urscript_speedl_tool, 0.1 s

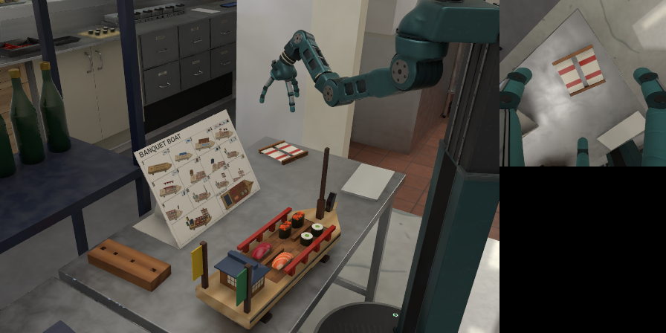R 144 607 1717, 6 100 5, 98 -5 -20, 148, tips 0 -85 153, 73 42 153, -73 42 153. Base. Camera 831, 1 46 89, 100 -2 0

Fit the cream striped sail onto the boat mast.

speedl(in_tool([-0.033, 0.004, 0.268, 0.07, -0.16, 0.23]), a=5)
rq_move(0)
set_thumb([0.000, 0.000, 0.000])
set_index([0.000, 0.000, 0.000])
set_middle([0.000, 0.000, 0.000])
set_base([0.000, 0.000, 0.00])
